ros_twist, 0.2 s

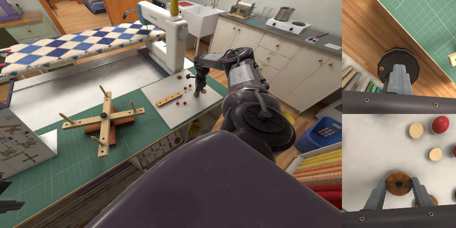R 436 -645 32, 0 0 -100, 66 -75 0, 45. L 385 264 263, 0 0 -100, 50 -86 0, 0. Base. Head -44 54. Camera 108 -53 657, 42 -40 -81, -69 -72 0

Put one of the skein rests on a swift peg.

right_twist: {linear: {x: 0.009, y: 0.089, z: 0.081}, angular: {x: 0.00, y: 0.00, z: 0.00}}
right_gripper: {position: 0.035}
left_twist: {linear: {x: 0.000, y: 0.000, z: 0.000}, angular: {x: 0.00, y: 0.00, z: 0.00}}
left_gripper: {position: 0.000}
cmd_vel: {linear: {x: 0.000, y: 0.000}, angular: {z: 0.00}}
head: {pan: 0.00, tilt: 0.00}
